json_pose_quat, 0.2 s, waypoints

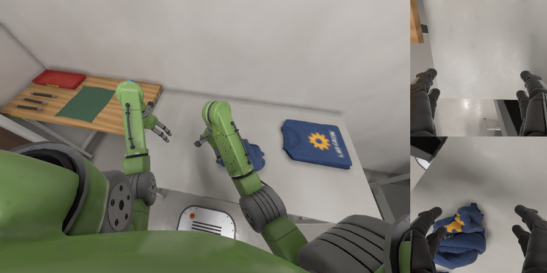R 410 35 173, 0 0 -100, 70 71 0, 115, tips 18 -66 147, 18 65 147, -18 65 147, -18 -65 147. L 418 327 199, 0 0 -100, 0 -100 0, 126, tips 18 74 147, 18 -74 147, -18 -74 147, -18 74 147. Base. Head 11 58. Camera 100 14 783, 51 10 -85, 19 -98 0
{"right": {"position": [0.410, 0.035, 0.173], "rotation": [0.000, -0.380, -0.925, 0.001], "gripper": 0.115, "thumb": [0.018, -0.066, 0.147], "index": [0.018, 0.065, 0.147], "middle": [-0.018, 0.065, 0.147], "ring": [-0.018, -0.065, 0.147]}, "left": {"position": [0.418, 0.327, 0.199], "rotation": [0.000, 1.000, 0.000, -0.001], "gripper": 0.126, "thumb": [0.018, 0.074, 0.147], "index": [0.018, -0.074, 0.147], "middle": [-0.018, -0.074, 0.147], "ring": [-0.018, 0.074, 0.147]}, "base": [0.000, 0.000, 0.000], "head": [0.188, 1.017]}

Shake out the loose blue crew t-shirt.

{"right": {"position": [0.413, 0.026, 0.155], "rotation": [0.000, -0.380, -0.925, 0.000], "gripper": 0.099, "thumb": [0.018, -0.058, 0.146], "index": [0.018, 0.055, 0.147], "middle": [-0.018, 0.055, 0.147], "ring": [-0.018, -0.055, 0.147]}, "left": {"rotation": [0.000, 1.000, 0.000, 0.000]}}
